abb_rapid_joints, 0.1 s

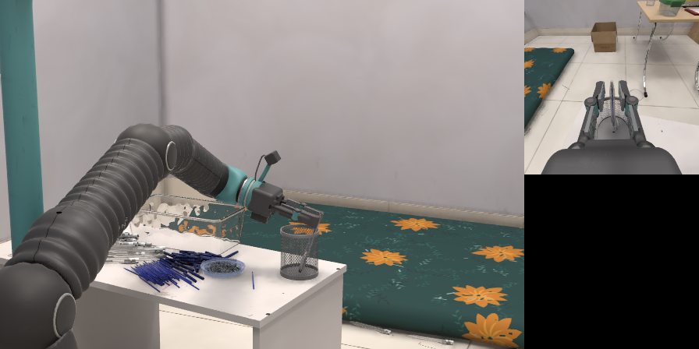R joints -99 67 48 -74 86 -65, 164 775 126, 96 9 -28, 9 -100 1, 22. Torso joints 76. Camera 739 -794 604, -39 89 -23, 91 40 1
MoveAbsJ [-98.9,67.1,47.9,-73.7,86.4,-65.5], vmax, fine, tool0;
g_MoveTo 22.5;
Set_torso [75.9];

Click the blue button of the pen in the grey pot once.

MoveAbsJ [-98.6,66.7,48.4,-73.9,86.1,-65.4], vmax, fine, tool0;
